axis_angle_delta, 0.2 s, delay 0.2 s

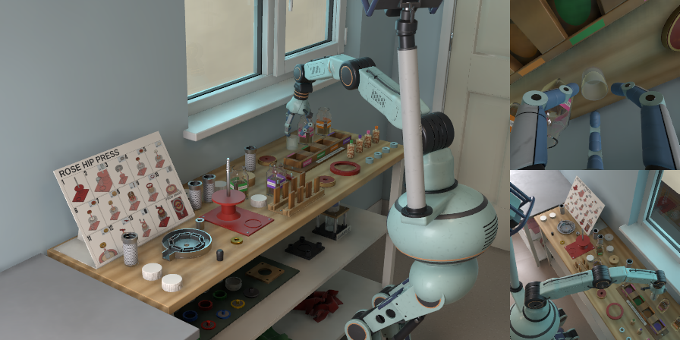R 652 -291 79, 20 0 -98, 83 54 16, 55, tips 0 -36 147, 31 18 147, -31 18 147. Base. Camera -822 1956 1041, 55 -74 -39, -80 -60 1

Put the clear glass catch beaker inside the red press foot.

position: 0.2 0.1 -4.2; rotation: -0.60 -0.10 0.80 0.1; gripper: 5.5; thumb: 0.0 0.0 0.0; index: 0.0 0.0 0.0; middle: -0.1 0.0 0.0
base: 0.0 0.0 0.0
